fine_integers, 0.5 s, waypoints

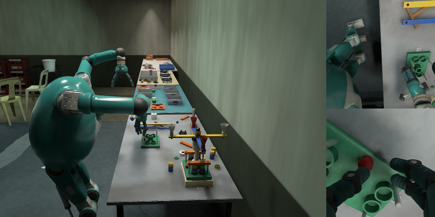R 414 53 866, 1 0 -100, -51 86 -1, 25, tips 0 -22 146, 12 20 147, -12 20 147. L 316 347 1133, 1 -20 -98, 97 -25 6, 126, tips 0 75 145, 12 -74 147, -12 -74 147. Base. Camera 222 -1492 1506, 20 94 -29, 98 -21 1
41404,5265,86582,-8226,30252,-90,2526,0,-2243,14650,1152,1964,14661,-1151,2023,14676,31632,34725,113276,23586,18087,-1748,12610,0,7514,14544,1151,-7405,14655,-1151,-7406,14655,0,0,0

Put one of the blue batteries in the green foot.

41298,5147,87393,-8237,30263,-15,2437,0,-2143,14550,1152,1919,14653,-1152,2059,14669,31583,34701,113289,23581,18091,-1739,12610,0,7514,14544,1152,-7405,14655,-1151,-7406,14654,-14,-14,-2
